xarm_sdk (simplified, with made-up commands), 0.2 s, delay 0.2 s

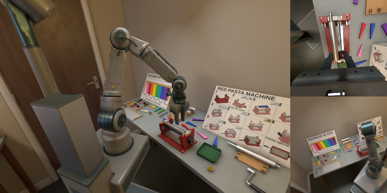R 281 -286 931, 0 0 -100, 87 -50 0, 39. Base. Camera -367 -415 1371, 82 42 -38, 40 -91 -13
arm.set_servo_cartesian([281.3, -285.6, 930.6, -179.8, -0.1, 59.9])
arm.set_gripper_position(304)
base.move(0.0, 0.0, 0.0)

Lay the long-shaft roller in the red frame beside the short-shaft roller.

arm.set_servo_cartesian([280.1, -302.9, 933.1, -179.7, -0.1, 60.0])
base.move(-0.1, 0.0, 0.0)
